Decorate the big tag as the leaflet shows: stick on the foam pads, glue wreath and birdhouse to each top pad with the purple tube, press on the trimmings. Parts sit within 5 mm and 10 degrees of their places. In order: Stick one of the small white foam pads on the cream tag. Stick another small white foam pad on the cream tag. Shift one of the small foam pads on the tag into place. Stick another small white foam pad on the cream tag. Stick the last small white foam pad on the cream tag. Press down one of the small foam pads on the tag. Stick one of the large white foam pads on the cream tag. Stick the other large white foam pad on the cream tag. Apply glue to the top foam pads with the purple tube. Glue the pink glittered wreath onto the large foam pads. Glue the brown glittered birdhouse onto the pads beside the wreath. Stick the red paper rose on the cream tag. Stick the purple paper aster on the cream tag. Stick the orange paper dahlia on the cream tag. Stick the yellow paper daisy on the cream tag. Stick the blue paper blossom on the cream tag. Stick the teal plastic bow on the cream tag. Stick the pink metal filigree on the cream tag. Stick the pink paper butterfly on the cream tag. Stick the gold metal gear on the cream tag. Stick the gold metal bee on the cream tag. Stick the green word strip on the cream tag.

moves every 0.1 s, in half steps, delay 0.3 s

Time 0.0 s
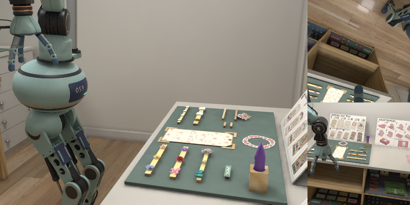C518 R395551522500600500534500594142t500418647i571541647m429541647e398439594

hold
B501499500
B503496500
B506492501
B509489502
B512485502
B514481502
B516478502
B519475502
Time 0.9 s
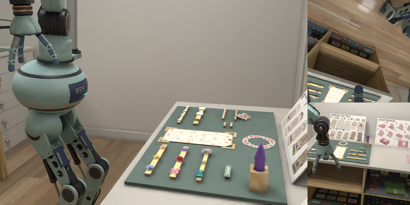C518 R398551517500600500534500594142t500418647i571541647m429541647e400439588

B522472503
B524470503
B525468503
B526466504
B528464504
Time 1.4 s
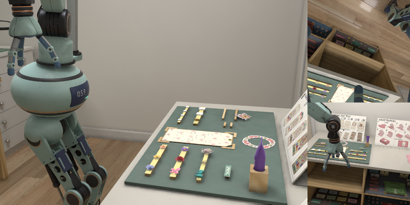C518 R404551500500600500533500595142t500418647i571541647m429541647e406439571

B529463504
B529463504
B529462504
B530461504
B529462504
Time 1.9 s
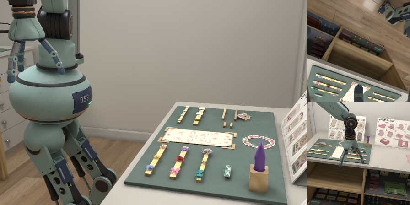C518 R413551478500600500531500595142t500418647i571541647m429541647e414439548

B529463504
B528464504
B527466504
B525468504
B524469503
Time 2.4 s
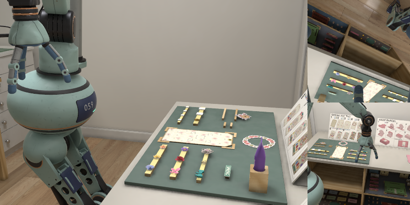C518 R424551454500600500530500595142t500418647i571541647m429541647e424439523

B522471503
B520474503
B517477502
B515481502
B513484502
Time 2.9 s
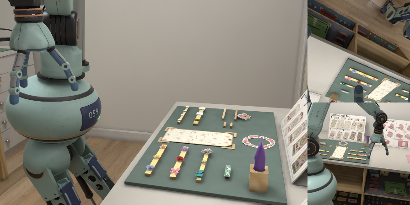C518 R433551434500600500529500596142t500418647i571541647m429541647e432439504

B510488501
B507491501
B504495501
hold
hold
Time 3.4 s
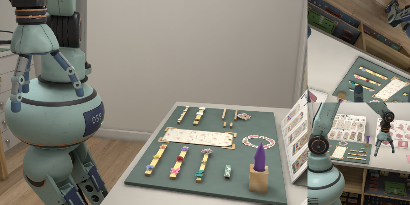C518 R438551423500600500528500596142t500418647i571541647m429541647e436439494

hold
hold
hold
hold
hold
